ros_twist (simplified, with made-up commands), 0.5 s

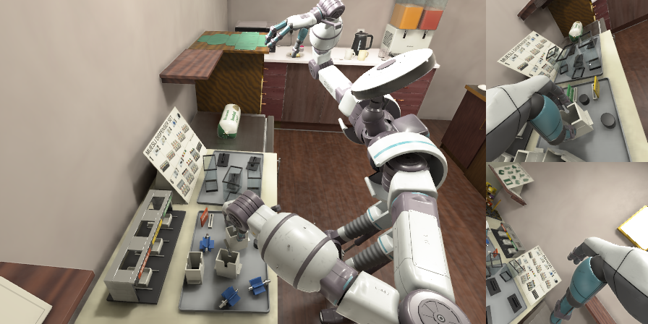R 462 -305 567, 48 -1 -88, 78 46 42, 119, tips 21 -14 152, 30 130 154, 6 130 155. L 603 301 108, 0 -1 -100, -49 87 -1, 39, tips 21 -28 153, 34 -86 154, 9 -88 154. Base. Camera 536 927 867, 6 -80 -59, -100 -8 1

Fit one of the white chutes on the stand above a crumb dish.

right_twist: {linear: {x: 0.000, y: 0.000, z: 0.000}, angular: {x: 0.00, y: 0.00, z: 0.00}}
right_gripper: {position: 0.119}
right_thumb: {thumb_x: 0.000, thumb_y: 0.000, thumb_z: 0.000}
right_index: {index_x: 0.000, index_y: 0.000, index_z: 0.000}
right_middle: {middle_x: 0.000, middle_y: 0.000, middle_z: 0.000}
left_twist: {linear: {x: 0.159, y: -0.050, z: 0.137}, angular: {x: -0.01, y: -0.07, z: 0.62}}
left_gripper: {position: 0.024}
left_thumb: {thumb_x: 0.000, thumb_y: 0.000, thumb_z: 0.000}
left_index: {index_x: 0.000, index_y: 0.000, index_z: 0.000}
left_middle: {middle_x: 0.000, middle_y: 0.000, middle_z: 0.000}
cmd_vel: {linear: {x: 0.000, y: 0.000}, angular: {z: 0.000}}
